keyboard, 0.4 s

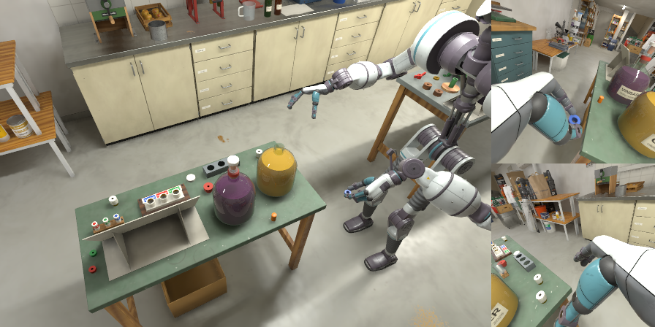R 307 971 1275, -39 76 -52, -81 -1 59, 119, tips 21 -14 152, 30 130 154, 6 130 155. L 457 1019 776, -62 70 36, 50 0 86, 10, tips 23 -37 153, 23 -80 155, 9 -54 84. Base. Camera 1185, 1 74 68, 100 -1 0

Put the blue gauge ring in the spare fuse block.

L> x10 thumb -2 0 0 B -7 -71 5.4
